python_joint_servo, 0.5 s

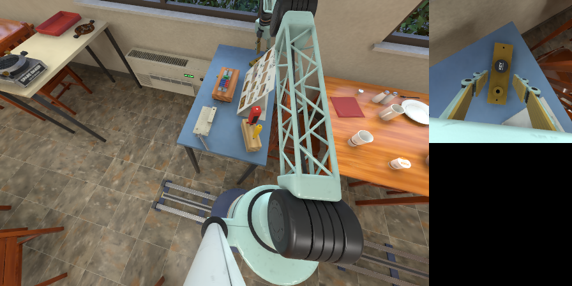R joints 1 76 35 -12 60 54, 1178 -92 77, 15 -19 -97, -77 -64 0, 78. Torso joints 235. Base. Camera 41 214 793, 43 3 -90, 6 -100 0
arm.servo_j([0.026, 1.321, 0.613, -0.215, 1.054, 0.946])
arm.gripper.move(0.078)
torso.move(0.235)
base.move(0.000, 0.000, 0.000)

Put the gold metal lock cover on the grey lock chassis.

arm.servo_j([0.021, 1.333, 0.637, -0.220, 1.020, 0.959])
